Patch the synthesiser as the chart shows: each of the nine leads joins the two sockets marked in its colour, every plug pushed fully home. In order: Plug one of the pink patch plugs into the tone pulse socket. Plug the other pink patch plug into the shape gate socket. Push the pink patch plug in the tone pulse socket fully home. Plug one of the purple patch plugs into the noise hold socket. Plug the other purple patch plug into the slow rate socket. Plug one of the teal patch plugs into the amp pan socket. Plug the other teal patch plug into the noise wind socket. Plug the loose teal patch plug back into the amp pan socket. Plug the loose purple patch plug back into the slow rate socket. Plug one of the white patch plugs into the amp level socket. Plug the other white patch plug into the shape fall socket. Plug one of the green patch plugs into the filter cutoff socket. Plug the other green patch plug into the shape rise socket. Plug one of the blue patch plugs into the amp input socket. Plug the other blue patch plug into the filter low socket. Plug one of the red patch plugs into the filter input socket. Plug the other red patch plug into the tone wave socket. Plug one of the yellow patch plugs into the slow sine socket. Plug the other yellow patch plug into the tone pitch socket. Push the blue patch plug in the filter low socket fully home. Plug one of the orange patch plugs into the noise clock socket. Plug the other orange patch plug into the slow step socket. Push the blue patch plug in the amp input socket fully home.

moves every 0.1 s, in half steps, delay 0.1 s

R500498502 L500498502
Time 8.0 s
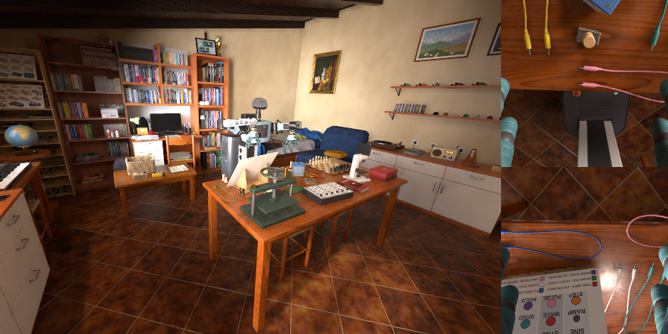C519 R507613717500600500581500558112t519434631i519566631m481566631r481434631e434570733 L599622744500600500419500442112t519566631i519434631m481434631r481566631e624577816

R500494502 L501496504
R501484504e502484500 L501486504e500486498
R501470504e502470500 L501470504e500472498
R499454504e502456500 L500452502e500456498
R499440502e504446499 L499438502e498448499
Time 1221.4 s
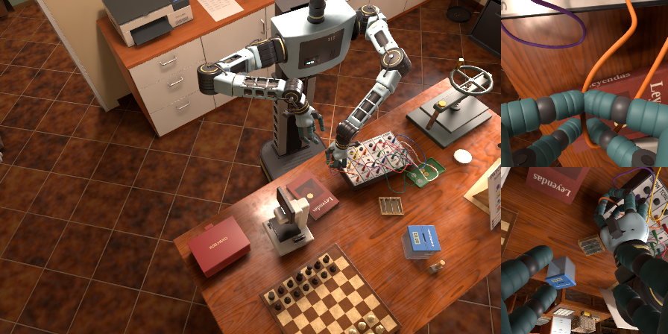C558 R540779455540590481542500591048t519468631i519532631m481532631r481468631e446732489 L566841461486599496529500404000t519506613i519494612m481489631r481511631e619747512

Lt500551507m500462497r500540496
Lm500476494r500525494
Lt500509498i500487497r500512496
hold
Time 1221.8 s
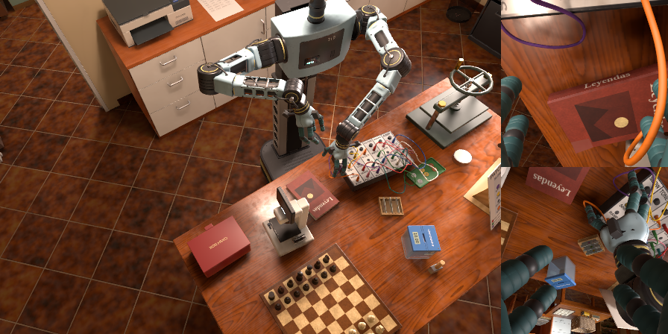C558 R541779455540590481542500591048t519468631i519532631m481532631r481468631e446732489 L566841461486599496529500404107t519563632i519441633m481440633r481560633e619747512

hold
Lm500499500
L501490502r500501500
L505474503
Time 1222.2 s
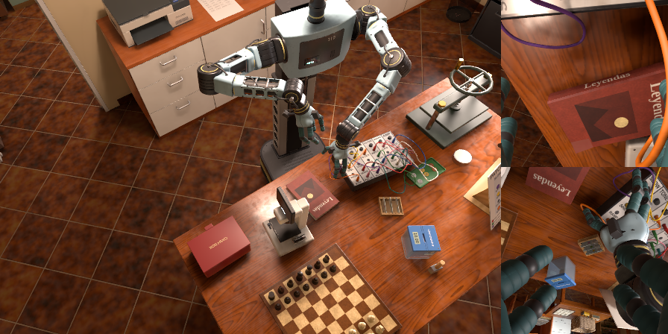C558 R541779455540590481542500591048t519468631i519532631m481532631r481468631e446732489 L566841461486599496529500404112t519566631i519434631m481434631r481565631e619747512

L507458502
L509450504
L509448504
L509448504
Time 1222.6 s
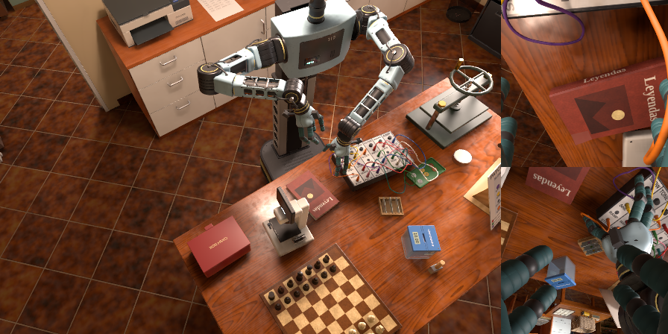C558 R541779455540590481542500591048t519468631i519532631m481532631r481468631e446732489 L567834461486599495529499404112t519566631i519434631m481434631r481566631e621743512

L507452502
L507460502
L507472502
L503484503
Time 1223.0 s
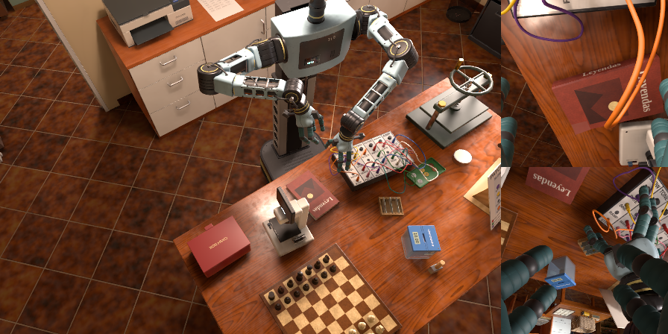C558 R541779455540590481542500591048t519468631i519532631m481532631r481468631e446732489 L569827461486599495529499404112t519566631i519434631m481434631r481566631e623738514

hold
hold
hold
hold
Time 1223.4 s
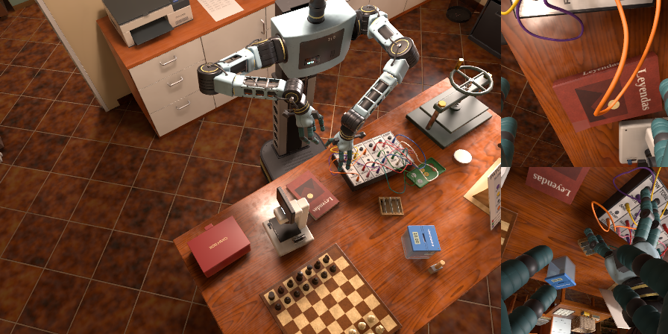C558 R541779455540590481542500591048t519468631i519532631m481532631r481468631e446732489 L569825461486599495529500404112t519566631i519434631m481434631r481566631e624738514

hold
L503500503
hold
L505500503
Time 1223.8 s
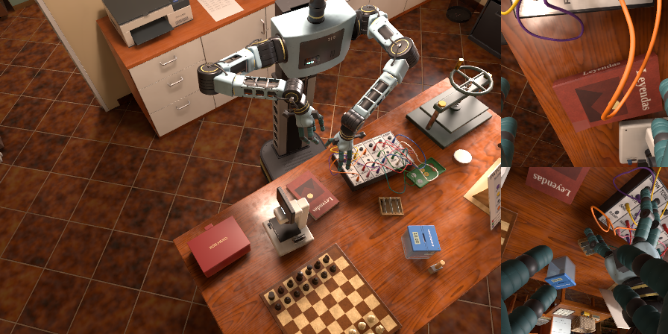C558 R541779455540590481542500591048t519468631i519532631m481532631r481468631e446732489 L569825461486599496529500404112t519566631i519434631m481434631r481566631e624738514

hold
hold
L501498504
hold
L501492504
